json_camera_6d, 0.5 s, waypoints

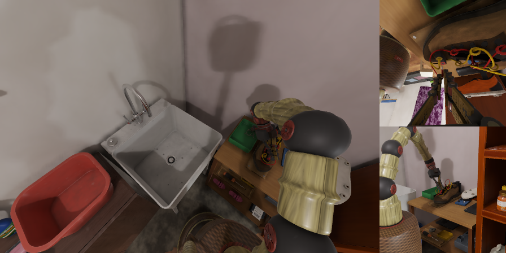R 457 166 745, 37 91 20, 86 -42 30, 5. Base. Head 39 54. Camera 840, 0 -58 -81
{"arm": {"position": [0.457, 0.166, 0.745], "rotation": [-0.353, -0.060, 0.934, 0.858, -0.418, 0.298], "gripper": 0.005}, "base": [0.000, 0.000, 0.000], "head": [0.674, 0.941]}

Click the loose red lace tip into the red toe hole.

{"arm": {"position": [0.462, 0.176, 0.753], "rotation": [-0.353, -0.059, 0.934, 0.858, -0.418, 0.298], "gripper": 0.000}, "base": [0.000, 0.000, 0.000], "head": [0.673, 0.941]}
